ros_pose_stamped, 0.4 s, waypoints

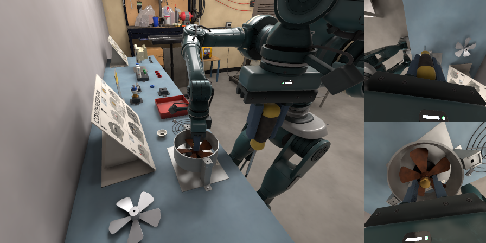R 444 43 99, 1 0 -100, -33 -94 0, 37. L 411 270 312, 0 0 -100, 96 -28 0, 29. Base. Camera 637 464 508, -26 -79 -56, -95 32 0
right_pose: {position: {x: 0.4436, y: 0.0432, z: 0.0994}, orientation: {x: 0.986, y: -0.167, z: 0.003, w: 0.002}}
right_gripper: {position: 0.0372}
left_pose: {position: {x: 0.4111, y: 0.2702, z: 0.3118}, orientation: {x: -0.799, y: -0.601, z: 0.000, w: 0.002}}
left_gripper: {position: 0.0290}
base: {forward: 0.0000, left: 0.0000, turn_left: 0.000}

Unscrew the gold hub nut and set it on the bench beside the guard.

right_pose: {position: {x: 0.4438, y: 0.0429, z: 0.0995}, orientation: {x: 0.932, y: -0.363, z: 0.003, w: 0.001}}
right_gripper: {position: 0.0002}
left_pose: {position: {x: 0.4110, y: 0.2703, z: 0.3122}, orientation: {x: -0.799, y: -0.601, z: 0.000, w: 0.002}}
left_gripper: {position: 0.0000}
base: {forward: 0.0000, left: 0.0001, turn_left: 0.000}
